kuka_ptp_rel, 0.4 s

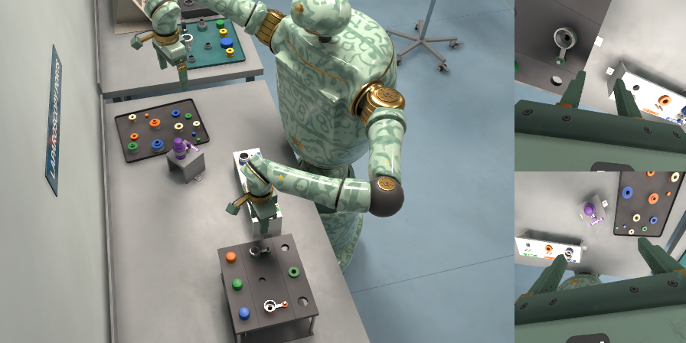R joints 135 43 -99 98 -107 127 -170, 463 -220 388, 0 0 -100, 0 -100 0, 110. L joints 105 49 -94 106 128 -108 -99, 486 229 188, -1 0 -100, -19 -98 1, 45. Torso joints 285. Base. Camera 920 810 1254, -38 -52 -76, -80 59 0

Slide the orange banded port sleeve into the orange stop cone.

L: PTP_REL {A1 0.00, A2 3.49, A3 2.00, A4 -17.56, A5 2.02, A6 -4.38, A7 -13.41}
